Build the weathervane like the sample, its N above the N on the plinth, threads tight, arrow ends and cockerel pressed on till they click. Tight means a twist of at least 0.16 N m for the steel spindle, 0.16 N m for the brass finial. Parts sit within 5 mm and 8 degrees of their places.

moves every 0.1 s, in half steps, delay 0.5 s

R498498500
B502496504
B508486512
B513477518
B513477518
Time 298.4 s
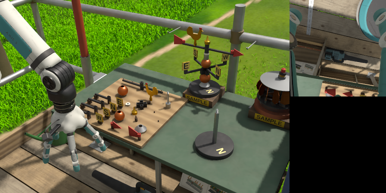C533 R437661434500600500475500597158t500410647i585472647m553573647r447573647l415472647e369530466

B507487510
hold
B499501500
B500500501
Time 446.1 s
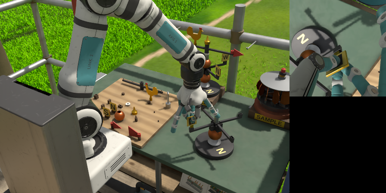C533 R535680488503600503464499593002t500492646i589471645m506508647r494507648l405470643e468548447

hold
hold
R500500498t499504498m495496497r504496497l498499498
Rt500501500m500499500r500499500l499500500
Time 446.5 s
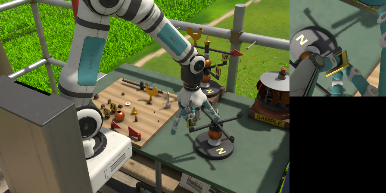C533 R535682488503600503464499593002t500492646i589471645m506508646r494507648l405470643e469549448

Rt500499500m500501500r500501500l499500500
Rm500500499r500501499
Rt500499499m500500499r500501499
Rt500499499i502499499m501501499r499501499l498499499
Rt500495500i506498497m502504500r497504500l494498496
Rt500492500i513496492m504506500r496506499l490496493
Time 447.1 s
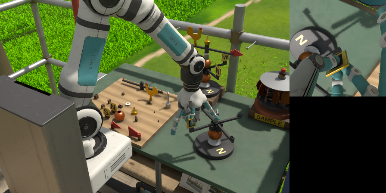C533 R535682488503600503464499593004t500491647i589471645m507509647r493508648l406470644e469549448

Ri513496492m503504500r497505499l488496491
Ri513496491l493497494
Rt500499501i512496491r500501500l495498496
hold
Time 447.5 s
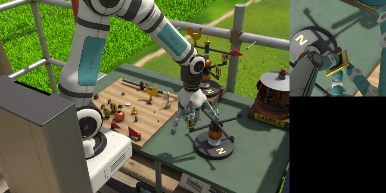C533 R535682488503600503464499593007t500490646i590471645m507509647r492509648l406470644e469549448

Ri505498495
Ri503499497l496499496
Rl496499496
hold
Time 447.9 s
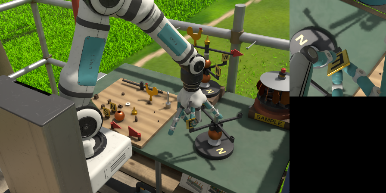C533 R535682488503600503464499593019t500482646i603467637m510514646r489514646l396466637e469549448

Rl494498494
hold
hold
R500496498
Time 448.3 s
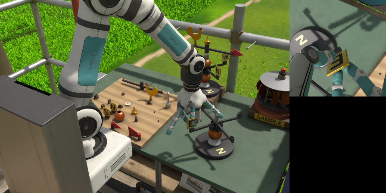C533 R535682488503600503464499593020t500482647i611464630m511514646r489514647l393465634e469549448

R500484498
R500470498
R498456498
R496452501
R482460512500506500500
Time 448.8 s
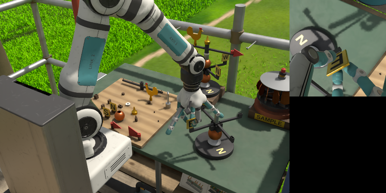C533 R535682488503600503464499593020t500482647i613463629m511514646r489514647l392465633e469549448

R462474524500512500500
R437488542500520502500
R418500556500526502500
R407510564500528502500
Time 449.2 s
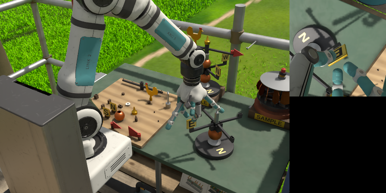C533 R535673488503600503464499593020t500482647i613463629m511514646r489514647l392465633e464547445

R403514567500530502500
R403520567500530502500
R403524567501530504500
R405526566501530504500
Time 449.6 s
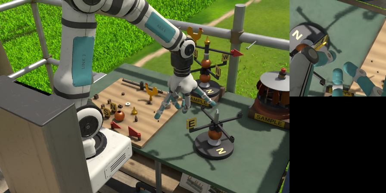C533 R525670495503600502475499597020t500482647i613463629m511514646r489514647l392465633e459545444

R405526566502530502500
R406528568502530502500
R405532566501530504500
R407534566501530504500
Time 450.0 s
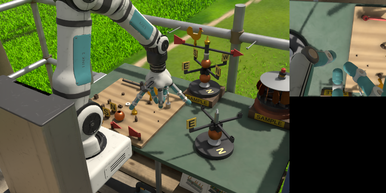C533 R504673510503600501497499600020t500482647i613463629m511514646r489514647l392465633e454545446

R407536566503528504500
R407538564502528502500
R409540564500528502500
R416542560501528504500
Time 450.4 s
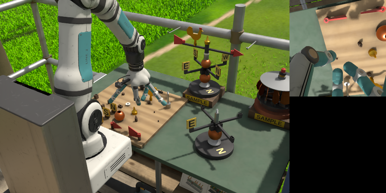C533 R483679525502600500520499598020t500482647i613463629m511514646r489514647l392465633e453546453

R425544554503524504500
R439542543502518502500
R455538530500514502500
R475530517500510502500
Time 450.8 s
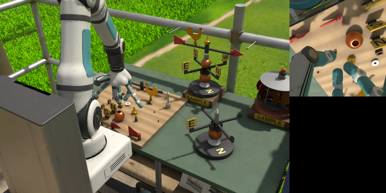C533 R463687539502600500541500591020t500482647i613463629m511514646r489514647l392465633e450550466

R489522506
R496510501
R498502498
hold
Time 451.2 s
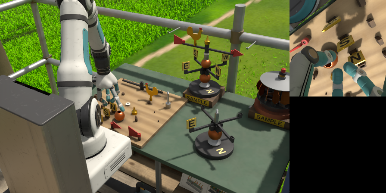C533 R446697550500600499556500583020t500482647i613463629m511514646r489514647l392465633e445558482

hold
R502512498
R502524498
R502530498502502500500
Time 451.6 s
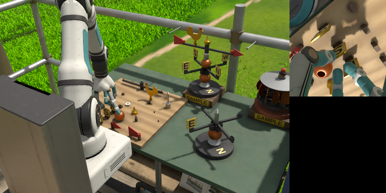C533 R445700552500600500558500582020t500482647i613463629m511514646r489514647l392465633e444560484

R500530498
R500526498500500500500
R502518498
R502508498
hold
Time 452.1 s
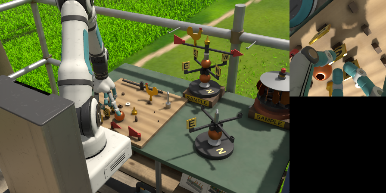C533 R445704552500600500558500582020t500482647i613463629m511514646r489514647l392465633e444562487

hold
Rt500502500m499499500r501499500
Rt500505500m497496500r503496500
Rt500505500
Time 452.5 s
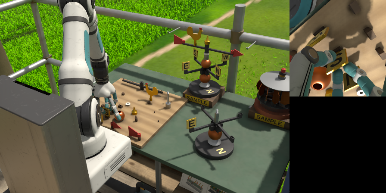C533 R445709552500600500558500581020t500482647i613463629m511514646r489514647l392465633e444564490

Rt500506500m497496500r503496500
Rt500506500m497496500r503496500
Rt500506500m497496500r503496500
Rt500506500m497496500r504495500
Rt500502499m498498499r504495500
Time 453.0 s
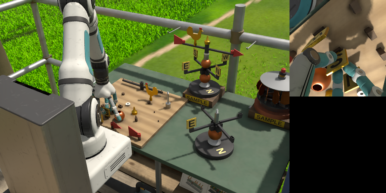C533 R445709552500600500558500581013t500486647i613463629m509512647r491512647l392465633e444564490

Rt500505497i499500501m497496497r503496497l496499497
Rt500509494i494502505m495494495r505493494l499500499
Rt500512492m493492493r506492492l503501503
Rt500511493i494502505m494493494l506502505
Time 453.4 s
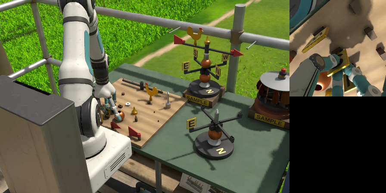C533 R445709552500600500558500581005t500491648i613463629m507509648r493509648l392465633e444564490

Rt500510494i494502505l506502505
Ri494502505l506502505
Ri494502504l506502504
R500496498i494502504
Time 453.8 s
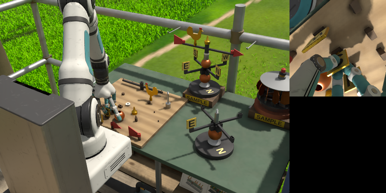C533 R445709552500600500558500581003t500492647i610464632m507508647r494508648l390465632e444564490

R500482498i494502504
R499466496i493502504l504501503
R501452496i494502504l505501503
R505446495i495502503l504501502
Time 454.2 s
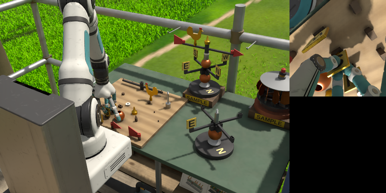C533 R445709552500600500558500581003t500493646i602467638m506508646r494508647l398467639e444564490

R521446492500504500500i496501502l500500499
R542450487500508500500i499500500l501500500
R573450479500512500500i499500500l503501502
R594452472498514500500i499501500l505502503
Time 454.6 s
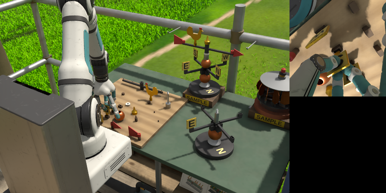C533 R445703552500600500558500581003t500493646i594469643m506508646r494508647l403469642e444561486

R606454468498518498500
R610458467498518498500i498501501m495492495l501500500
R612462467500518498500
R614466468500518498500l501500500
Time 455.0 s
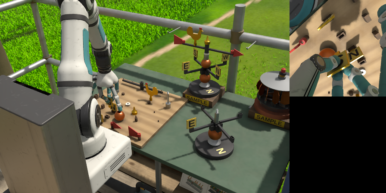C533 R454692550500600500562500578003t500493646i591470644m506508646r494508647l406469643e448555477

R616468468498520498500
R616470466498520498500
R616472466500518498500
R614476466500518498500
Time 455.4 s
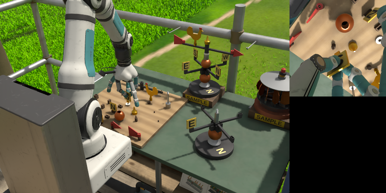C533 R478683543500600499572501569003t500493646i589471645m506508646r494508647l409470644e455552469

R616478466497520496500
R616480466497520496500
R616482466500518498500
R614486466500518498500
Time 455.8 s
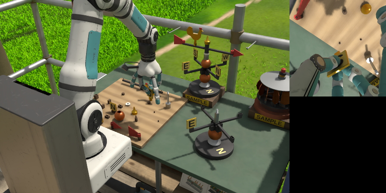C533 R503676537500600498581501558003t500493646i589471645m507508646r494508647l410471645e462552465

R606492470498518498500
R594500472498516498500
R573510477500512498500
R550518484500508498500
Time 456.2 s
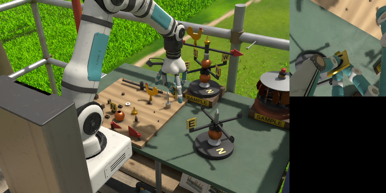C533 R528672530500600497589501546003t500493646i589471645m507508646r494508647l410471645e471554465

R525522491500504498500
R507520496
R500512498m496493496l501501500
hold
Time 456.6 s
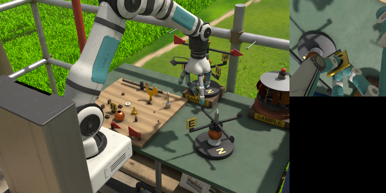C533 R549672525500600496594501535003t500493646i589471645m507508646r494508647l410471645e481559466

hold
hold
R498500498502500498500
R496504499505500497500
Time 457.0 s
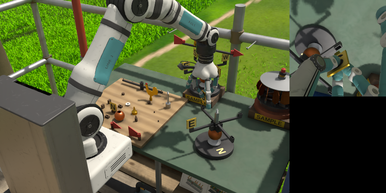C533 R553676524501600496594501533003t500493646i589471645m507508646r494508647l411471645e484561468

R495508497505500497500
R497510496
R498510498502500500500
R498510498502500500500
R499510496
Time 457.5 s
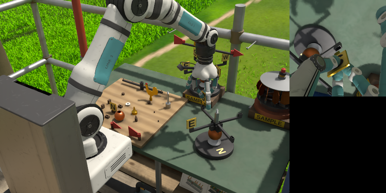C533 R552676524502600498594499533003t500493646i589471645m507508647r494508647l411471645e484561467

R499510496
R500510498
R500510498
R500506498
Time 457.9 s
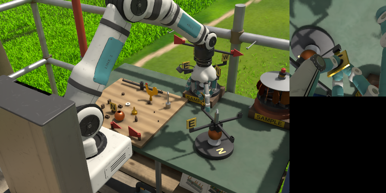C533 R552679524503600499594497533003t500493646i589471645m507508647r494508647l411471645e484561467

hold
R498500498
hold
hold
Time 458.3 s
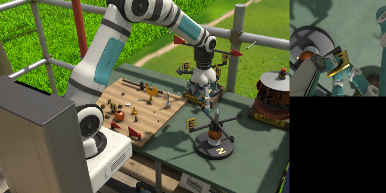C533 R552681524503600499594497533003t500493646i589471645m507508647r494508647l411471645e485562468

Rt500505497m498496498r503496497
Rt500499500m500499500r500499500
Rm500501500r500501500
Rm500501500r500501500
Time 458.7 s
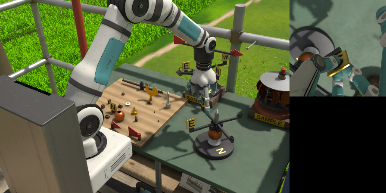C533 R552682524503600499594497533003t500493646i589471645m507508647r494508647l411471645e485562468

Rt500500499m501501499r500501499
Rt500499499i502499499m501501499r499501499l498499499
Rt500494500i504499498m503504500r497503500l496499498
Rt500491500i513496493m504506500r496505500l486495493
Ri513496492m503504500r497504500l484495491
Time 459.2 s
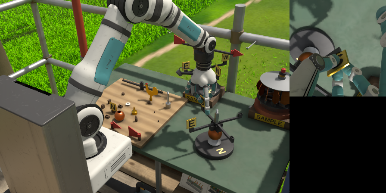C533 R552682524503600499594497533006t500491647i589471645m507509647r493509647l411471645e485562468

Rt500496500i513496492m501502500l487496491
Ri512496491l491497493
Ri509497492l492497493
Ri506498495
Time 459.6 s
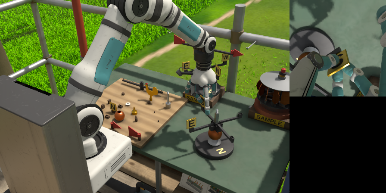C533 R552682524503600499594497533009t500489646i590471645m509511646r492511647l410471644e485562468

hold
Ri502499497l497499497
Ri503499497
Ri503499496
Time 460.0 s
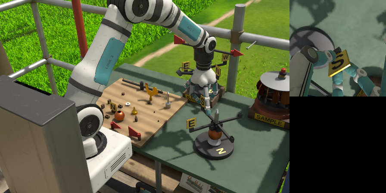C533 R552682524503600499594497533020t500482646i607466635m511515646r489514647l393466635e485562468

Ri502499498
R495500497i502499498
R495500495
R495498495i504499496
R495498497
hold
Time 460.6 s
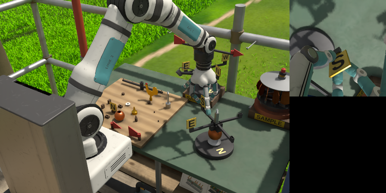C533 R552682524503600499594497533020t500482647i610465632m511515646r489514647l388464630e485562468

hold
hold
R497500496
hold
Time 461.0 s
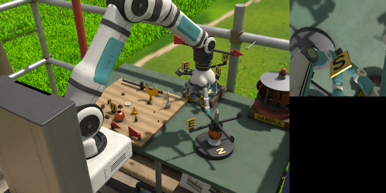C533 R551682523503600500594497533020t500482647i610465632m511515646r489514647l388464630e484561468

R500498498
R504498499
R506500499
R506500499
R504498499
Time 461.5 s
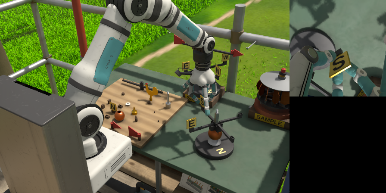C533 R551682523503600499594497533020t500482647i610465632m511515646r489514647l388464630e484561468

hold
hold
hold
R500484498
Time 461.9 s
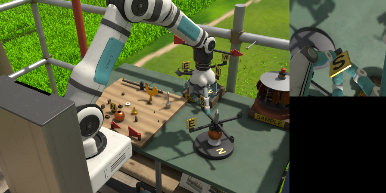C533 R551682523503600499594497533020t500482647i610465632m511515646r489514647l388464630e484562468

R498466498
R498454498
R494452499
R474460503500496500500
R448474507500492500500
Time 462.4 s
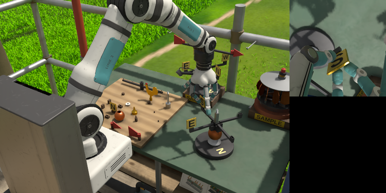C533 R552682524503600499594497533020t500482647i610465632m511515646r489514647l388464630e485562468

R417490511500488502500
R393500516500484502500
R383508518500482500500
R381514516498482502500
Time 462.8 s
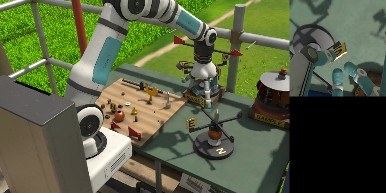C533 R551672524503600500594497534020t500482647i610465632m511515646r489514647l388464630e480558465

R381520516498482502500
R381522518500480502500
R381524518500480502500
R381526518500482502500
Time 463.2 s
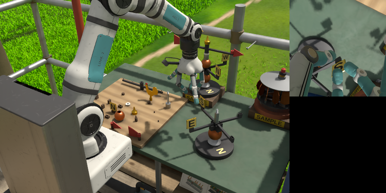C533 R535670526503600500591497541020t500482647i610465632m511515646r489514647l388464630e472554463

R381528516501482504500
R383528516501482504500
R385532518500482502500
R385534518500482502500
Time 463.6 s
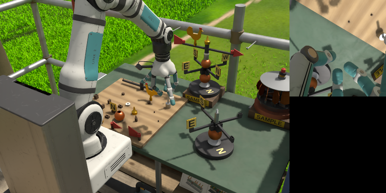C533 R509674530503600499584498554020t500482647i610465632m511515646r489514647l388464630e462550461

R385536518501482504500
R387540515501482504500
R395542515500484502500
R405542513500486502500
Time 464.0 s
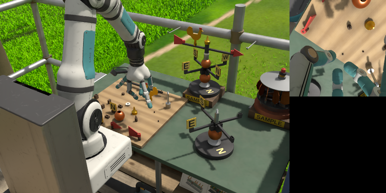C533 R480681535502600500575499566020t500482647i610465632m511515646r489514647l388464630e453549463

R423540512503488504500
R442536508502490502500
R466530505500494502500
R482522502
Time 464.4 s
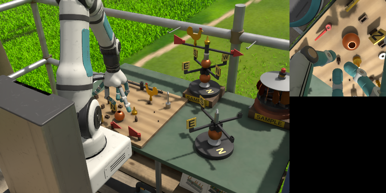C533 R457688538501600500566500575020t500482647i610465632m511515646r489514647l388464630e448551468

R494512499
hold
hold
hold
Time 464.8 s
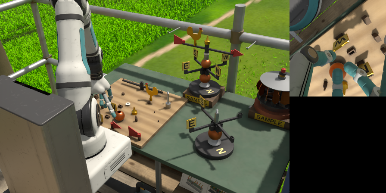C533 R440697541501600500559499581020t500482647i610465632m511515646r489514647l388464630e442555476

hold
R502510498
R502522498
R500530498
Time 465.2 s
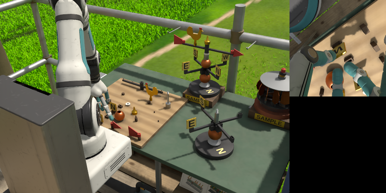C533 R438701542500600500558500581020t500482647i610465632m511515646r489514647l388464630e441556479

R499530496
R499524496
R501518496
R502508498
hold
